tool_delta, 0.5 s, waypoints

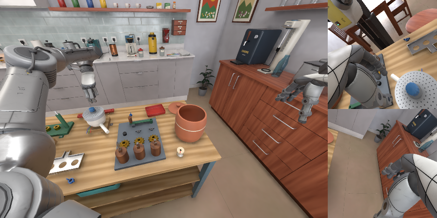R 435 238 311, 0 100 0, 31 0 95, 104, tips 9 -10 133, 25 112 135, 7 113 135, -11 113 131. L -425 370 575, 1 100 -1, -39 1 92, 40, tips 14 -22 134, 25 -79 136, 6 -79 135, -11 -44 71. Base. Head 18 38. Camera 610, 0 62 78, 100 0 0

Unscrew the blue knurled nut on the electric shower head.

R500500500500500500500 L536522526499501531499t500500499i500500500m500500500r500500500 B500500500
